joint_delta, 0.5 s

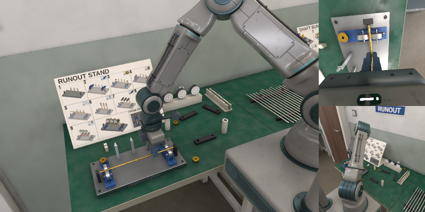R joints -27 48 34 110 -46 36 0, 344 384 66, 0 -1 -100, -100 -1 0, 5. Torso joints 557. Base. Camera -246 560 668, 79 -28 -55, -37 -93 -6

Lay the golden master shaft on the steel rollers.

R500500500500500500500511 B500500500
